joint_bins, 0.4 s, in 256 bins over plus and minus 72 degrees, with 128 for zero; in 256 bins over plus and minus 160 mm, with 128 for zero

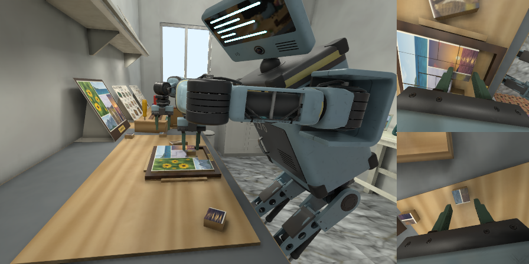R joints 135 55 -105 98 -83 85 -45, 536 -324 62, 0 0 -100, -100 6 0, 51. L joints 123 6 -91 102 91 -89 5, 411 -50 45, 0 0 -100, -100 0 0, 44. Torso joints 339. Base. Camera 488 651 291, -15 -96 -25, -99 14 4

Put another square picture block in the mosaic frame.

128 128 128 128 128 128 128 119 129 128 130 128 130 126 128 119 128 128 128 128
